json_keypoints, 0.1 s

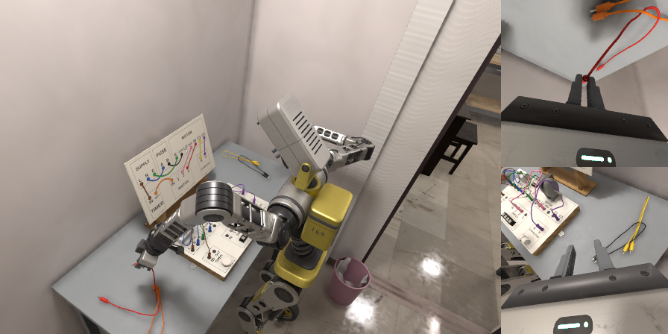R 306 -401 1018, 48 57 -66, 77 -64 0, 36. L 416 439 1000, 45 20 -87, -44 90 -2, 11. Base. Camera -110 828 1960, 31 -71 -63, -86 -49 12
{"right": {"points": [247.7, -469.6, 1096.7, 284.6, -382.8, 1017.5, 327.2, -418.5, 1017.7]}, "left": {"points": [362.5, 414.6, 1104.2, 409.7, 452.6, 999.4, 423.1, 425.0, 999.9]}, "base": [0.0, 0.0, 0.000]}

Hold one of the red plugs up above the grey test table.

{"right": {"points": [247.7, -469.3, 1096.9, 284.6, -382.7, 1017.5, 327.1, -418.4, 1017.7]}, "left": {"points": [363.0, 414.8, 1117.3, 404.9, 449.3, 1009.8, 415.2, 432.1, 1010.2]}, "base": [-0.2, 0.0, 0.000]}
